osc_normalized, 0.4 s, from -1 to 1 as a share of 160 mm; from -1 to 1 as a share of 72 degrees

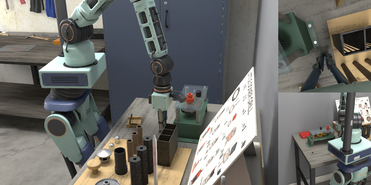R 400 -194 38, -1 0 -100, -17 -99 0, 8. Base. Camera 490 -1288 672, -15 91 -38, 99 14 -5

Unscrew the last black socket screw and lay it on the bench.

[0.001, -0.001, -0.046, 0.001, -0.003, -0.003, 0.74, 0.000, 0.000, 0.000]
